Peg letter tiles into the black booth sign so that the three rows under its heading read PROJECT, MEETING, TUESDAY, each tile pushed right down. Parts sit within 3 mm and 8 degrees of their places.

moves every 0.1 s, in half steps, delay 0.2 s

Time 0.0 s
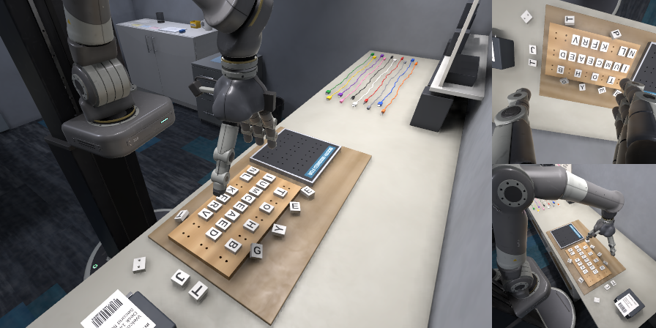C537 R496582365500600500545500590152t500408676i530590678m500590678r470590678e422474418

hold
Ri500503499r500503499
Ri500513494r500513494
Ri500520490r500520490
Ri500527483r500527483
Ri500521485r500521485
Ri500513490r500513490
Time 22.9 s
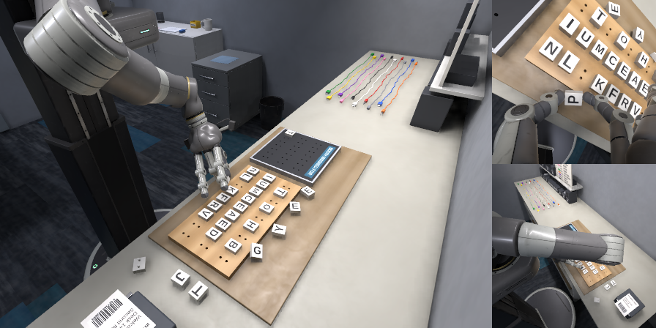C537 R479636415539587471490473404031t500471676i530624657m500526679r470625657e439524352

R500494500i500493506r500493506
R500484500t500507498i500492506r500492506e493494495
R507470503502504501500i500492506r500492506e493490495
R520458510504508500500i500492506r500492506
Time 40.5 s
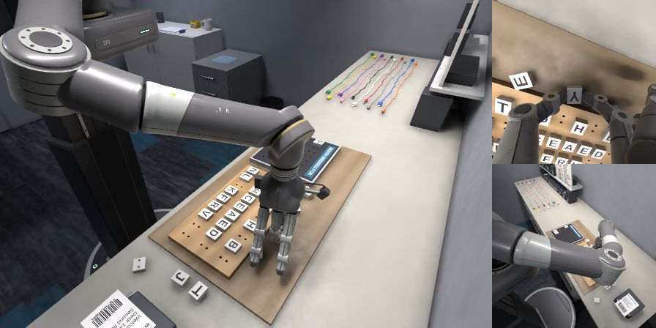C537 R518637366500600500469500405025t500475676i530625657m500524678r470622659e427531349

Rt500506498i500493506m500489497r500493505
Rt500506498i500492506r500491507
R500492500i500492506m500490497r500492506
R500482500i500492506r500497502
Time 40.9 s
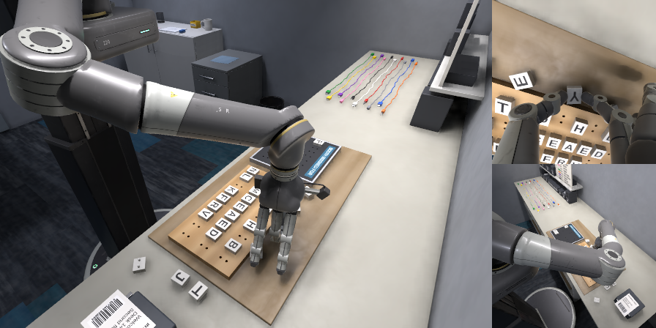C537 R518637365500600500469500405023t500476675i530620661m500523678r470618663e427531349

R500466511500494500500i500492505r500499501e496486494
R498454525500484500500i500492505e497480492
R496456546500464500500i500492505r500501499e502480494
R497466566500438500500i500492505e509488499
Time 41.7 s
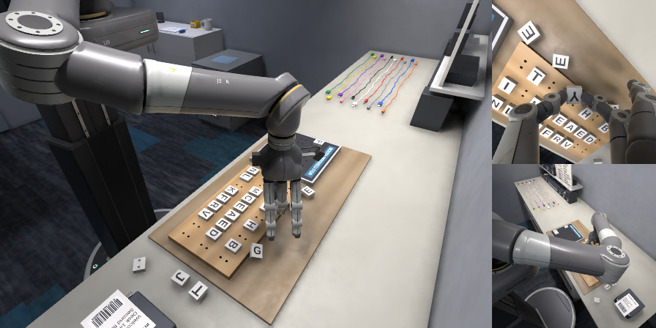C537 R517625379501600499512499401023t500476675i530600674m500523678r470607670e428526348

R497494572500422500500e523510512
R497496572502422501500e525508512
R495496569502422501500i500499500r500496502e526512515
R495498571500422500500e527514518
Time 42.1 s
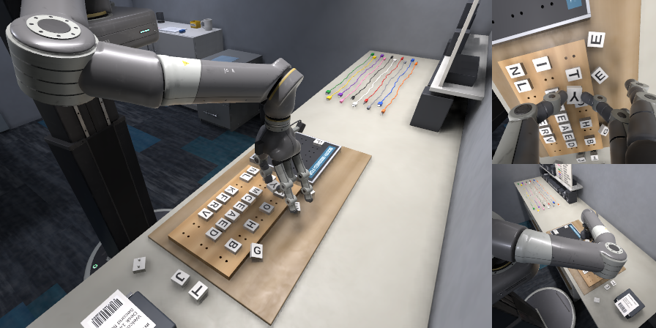C537 R516623396500600500567500426023t500476675i530598675m500523678r470601674e432528350

R497500572500422500500e529514518
R497502572500422500500i500498501r500497501e532514522
R497502572500422500500e533518524
R496502574500420500500e533516524
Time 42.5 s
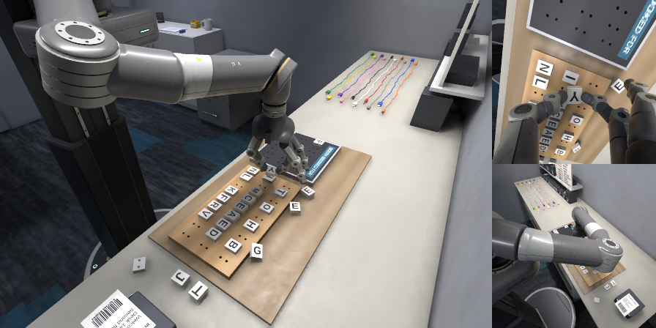C537 R515622412500600500598500478023t500476675i530597676m500523678r470597676e438530354

R495506576500420500500e536516528
R495508576500422500500e537516530
R495512576500426500500e548496530
R495516576501432498500e553488535
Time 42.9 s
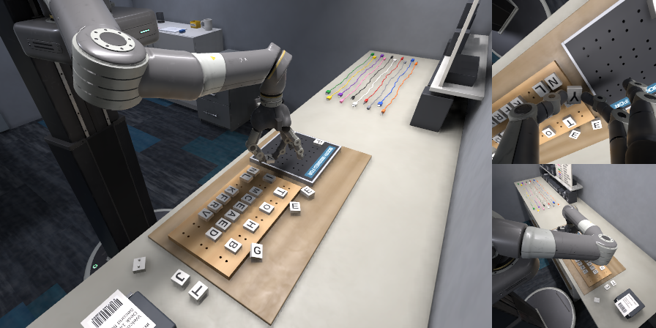C537 R514623428500600500592500539023t500476675i530595677m500523678r470595676e446534360

R497522561501452498500e538502533
R498526542500474500500e522518526
R497520523502490501500
R499508508
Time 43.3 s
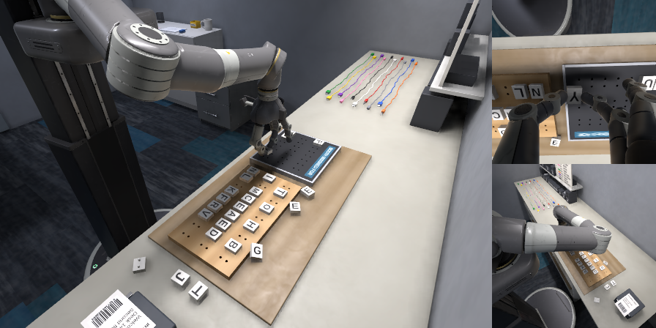C537 R514627444500600500563500578023t500476675i530595677m500523678r470595676e456534367

hold
hold
hold
R500502500501500498500
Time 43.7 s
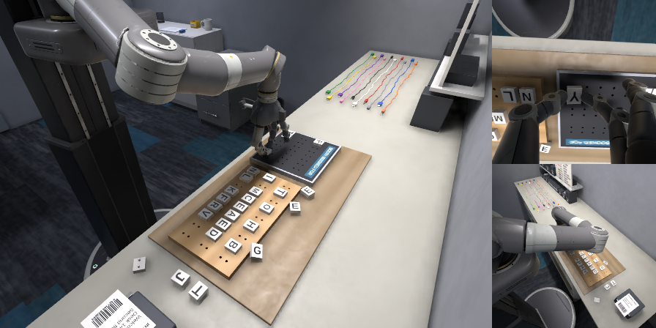C537 R513630447500600501559500581023t500476675i530595677m500523678r470595676e458536369

R501506498503498497500e493498495
R502510496504498495500e492496493
R501512498e498494495
R500512500e504492500
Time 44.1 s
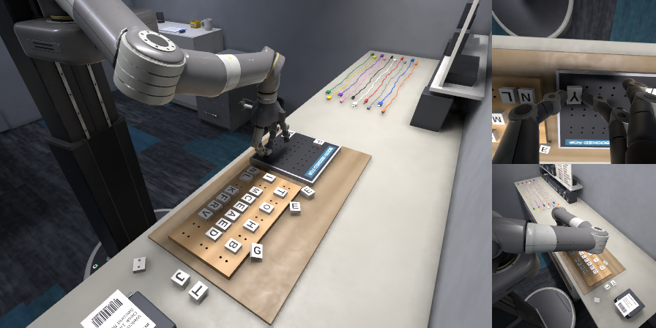C537 R513630447501600502559498581023t500476675i530595677m500523678r470595676e457536368

R500510500e504492500
R500510500
R500510500
R500508500
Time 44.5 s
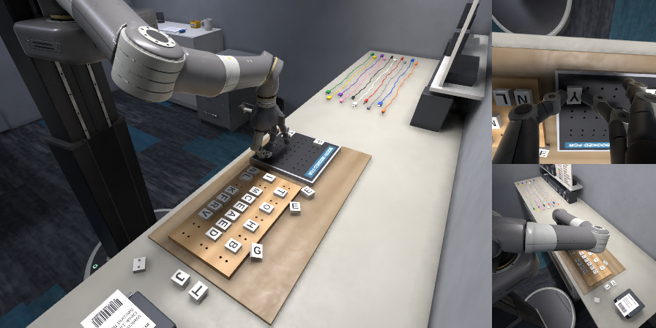C537 R514633446502600503558497581023t500476675i530595677m500523678r470595676e457535368

hold
R500500500
hold
hold
hold
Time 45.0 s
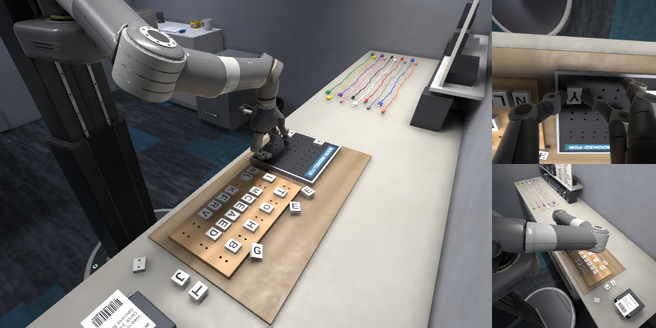C537 R514634446502600502558497581023t500477675i530595677m500523678r470595676e457535368

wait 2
Rt500503499m500495498
Rt500499500m500499500
Rt500498500m500501500
Rt500497500m500503500
Rt500496500m500504500
Rt500494500i500509496m500505500r500509496
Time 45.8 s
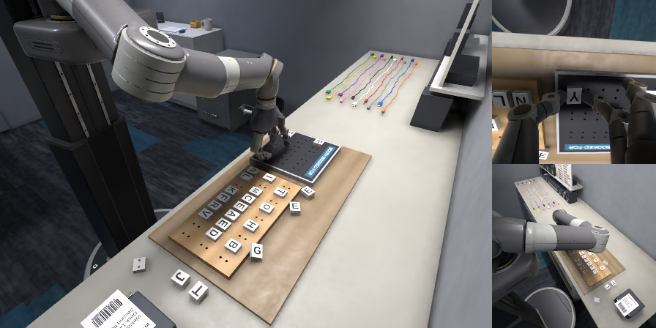C537 R514634446502600503558496581026t500475675i530595677m500524678r470595676e457535368

Rt500494500i500517491r500517491
Rt500494500i500517490r500517490
Rt500494501i500513491r500515490
Rt500493501i500511492r500514490
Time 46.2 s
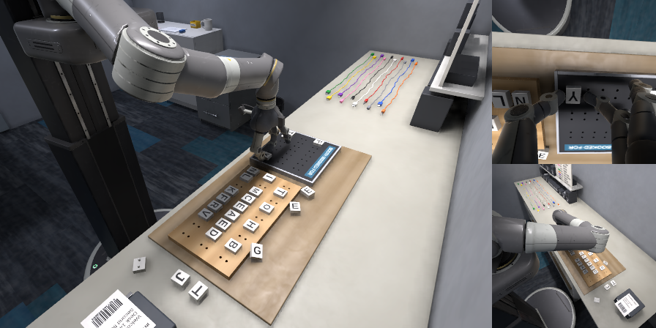C537 R514634446503600503558496581034t500471675i530607671m500529678r470607670e457535368

R498496499t500493502i500511491r500510492
R499488497i500508493r500506495
R500474494t500497501r500503497
R503460486500498500500t500502500i500505496
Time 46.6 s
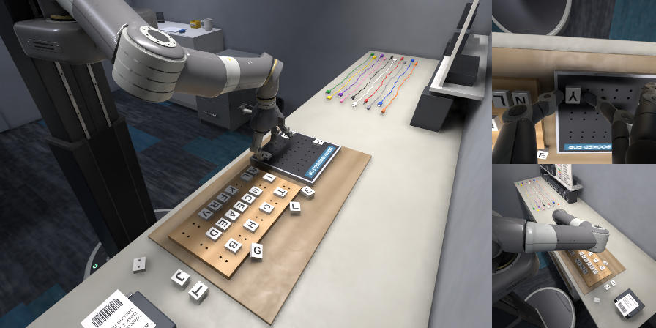C537 R514634446503600503558496581039t500467676i530621660m500529678r470621660e457535368

R511458463499492502500r500503497e488472478
R523464427499482502500i500503497r500504496e472478469
R527476414499478502500e466482467
R524486426500480500500t500501500e473488476
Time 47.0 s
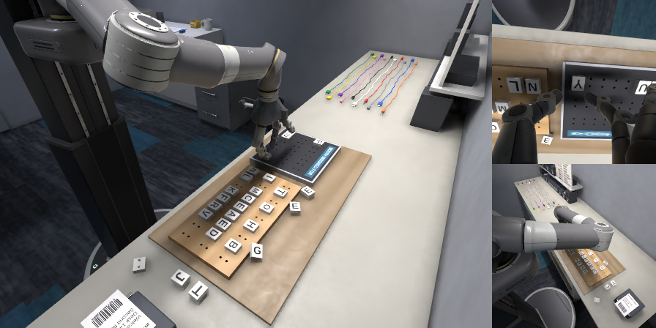C537 R515625440502600502554497584039t500467676i530624657m500529678r470622660e456529365

R519494443497482501500e476508486
R514498456497488501500e470538494
R506500474498494499500e478536500
hold
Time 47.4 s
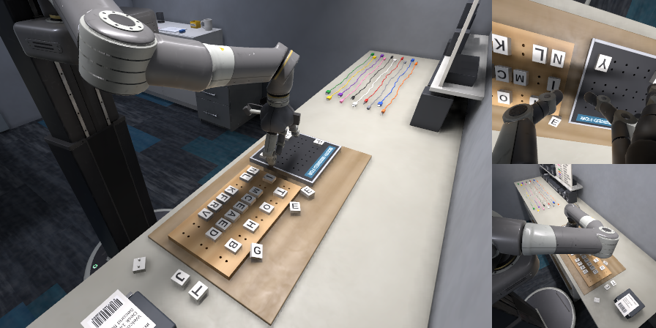C537 R520623425501600502541498591038t500468676i530624657m500529678r470622660e449528359

hold
R501500503
hold
R505494493500504500500t500502500m500498500r500503497
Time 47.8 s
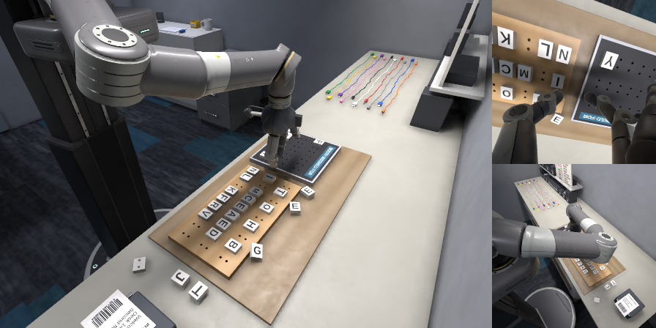C537 R521623423502600502540498592038t500468676i530624657m500529678r470622660e446532359

R514484486500508500500t500505499i500497503m500494499r500501499
R530480469499520502500t500502500i500501500m500499500r500503497
R549486449499536502500t500505499i500498502m500495499r500502498e514486503
R563500435499546502500t500501500i500501499m500501501r500505496e518494509
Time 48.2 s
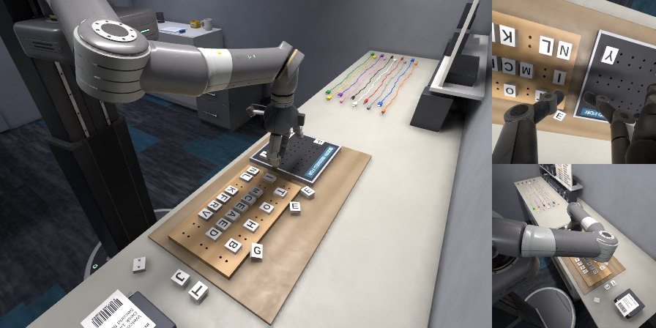C537 R523620421502600501544498590033t500470676i530624658m500526677r470621660e447531359

R567518432499550502500e525506519
R562532437499546502500r500504496
R548546451500534500500r500501499
R531546467498518499500i500502498
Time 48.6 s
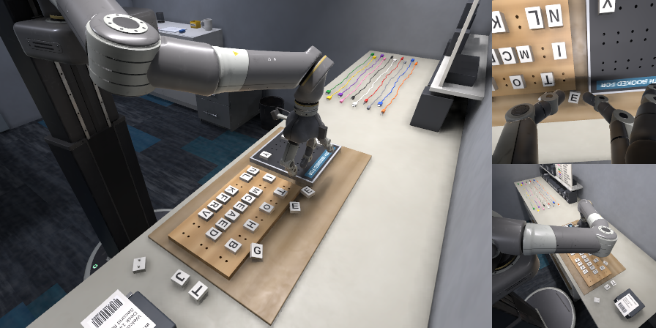C537 R537622407500600501572500569031t500472676i530623658m500526678r470624657e451529361

R515540485499506497500
R504528495
hold
hold
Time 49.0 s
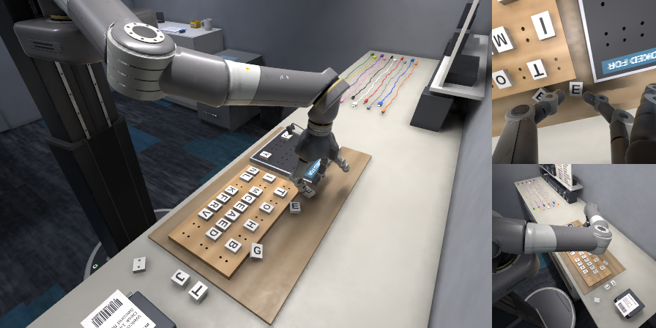C537 R543631400499600501581500559031t500472676i530623659m500527678r470625657e455533366

hold
R500490500e499498497
R500476500e498492495
R500458500e499482491
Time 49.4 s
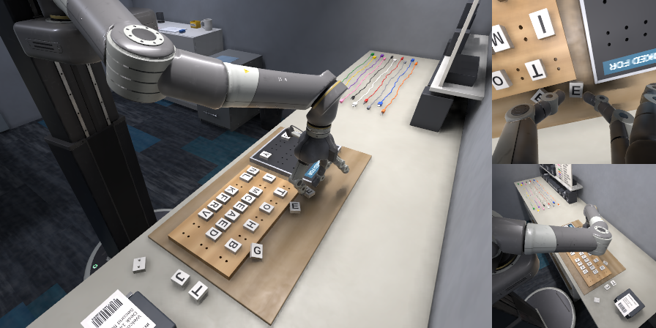C537 R542632400500600500580500560031t500472676i530623659m500527678r470625657e455534366

R500450500e501470487
R501456498e502474490
R500468500e502482494
R500482500e503492499
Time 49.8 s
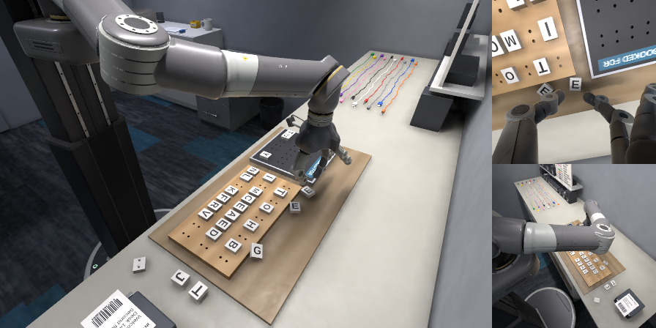C537 R543623400500600500580500560031t500472676i530623659m500527678r470625657e454530363

hold
hold
hold
R500514504
R501530507
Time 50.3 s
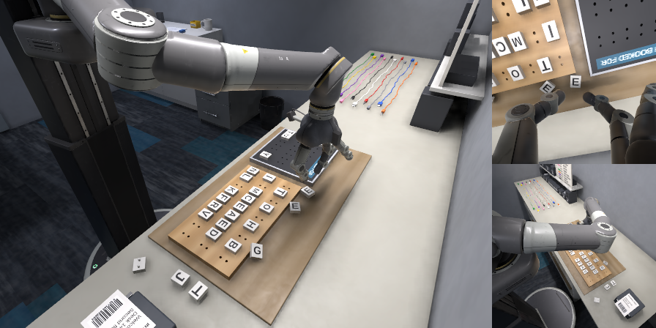C537 R543619400500600500580500560031t500472676i530623659m500527678r470625657e454528363

R501542507
R502546505500498500500
R501538503
R499528502e499522508
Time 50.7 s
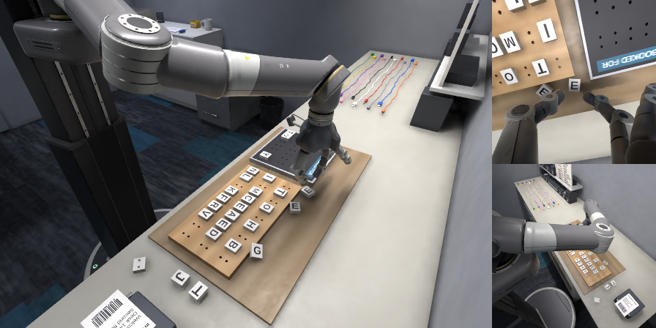C537 R543625402500600500580500560031t500472676i530623659m500527678r470625657e455530364

R500514500
hold
hold
hold
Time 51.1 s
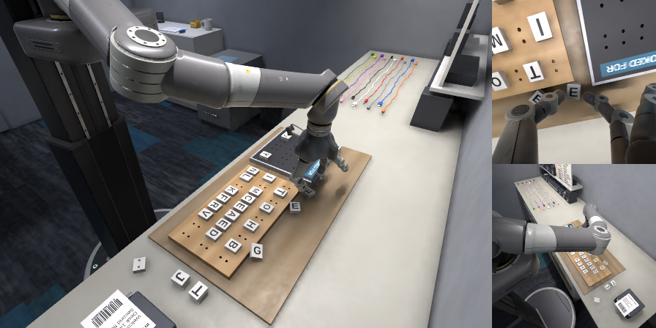C537 R543632402499600500580500560031t500472676i530623659m500527678r470625657e455535367

R498500499
R499504497
R501510498
R500512500
R499510502
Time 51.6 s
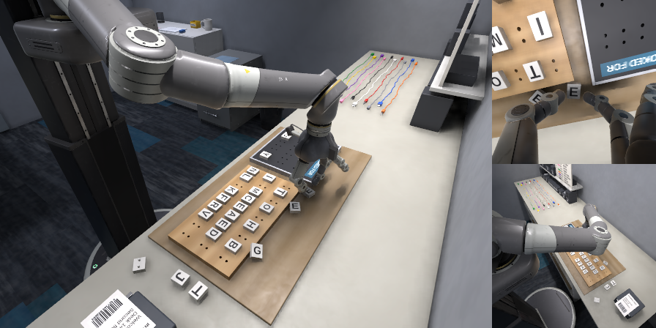C537 R543632402500600500580500560031t500472676i530623659m500527678r470625657e455535366

R500510500
R500512500
R500512500
R500510500e504494500
